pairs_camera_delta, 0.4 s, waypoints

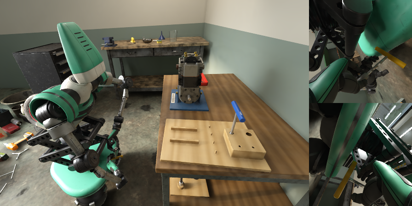R -304 421 1131, 7 -45 89, -98 -21 -4, 42, tips 15 11 124, 21 67 125, 4 68 125, -13 68 122, -24 54 100. L -286 341 1090, 46 83 -30, 88 -40 25, 11, tips 21 -38 125, 21 -67 128, 3 -61 121, -9 -41 57, -21 -41 52. Base. Camera 1242, -6 -86 -51

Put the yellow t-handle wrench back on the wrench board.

R: position x=+7 y=-15 z=+31 thumb thumb_x=+0 thumb_y=+0 thumb_z=-1 index index_x=+0 index_y=+0 index_z=+0 middle middle_x=+0 middle_y=+0 middle_z=+0 ring ring_x=+0 ring_y=+0 ring_z=+0 little little_x=-2 little_y=+8 little_z=+7 | L: position x=+0 y=+0 z=+0 rotation rx=+0.0 ry=+0.0 rz=+0.1 grip=-11 thumb thumb_x=-2 thumb_y=-30 thumb_z=-14 index index_x=-1 index_y=+16 index_z=-5 middle middle_x=+2 middle_y=+10 middle_z=-5 ring ring_x=+0 ring_y=+0 ring_z=+0 little little_x=+1 little_y=+1 little_z=+0
